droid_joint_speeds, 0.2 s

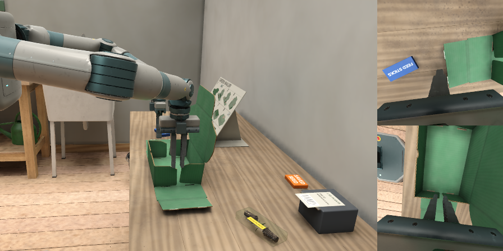R joints 86 29 -101 86 87 -77 -32, 663 -156 87, 0 0 -100, 100 0 0, 18. L joints 82 43 -103 87 -92 67 -136, 648 287 33, 0 -9 -100, 1 -100 9, 0. Torso joints 744. Base. Camera 483 -1150 542, 20 93 -30, 98 -19 5

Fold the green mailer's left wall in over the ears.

[0.00, 0.00, 0.00, 0.00, 0.00, 0.00, 0.00, 0.84, -0.10, -0.03, 0.06, -0.07, 0.08, -0.10, -0.08, 1.00, 0.000, 0.000, 0.000, 0.00]
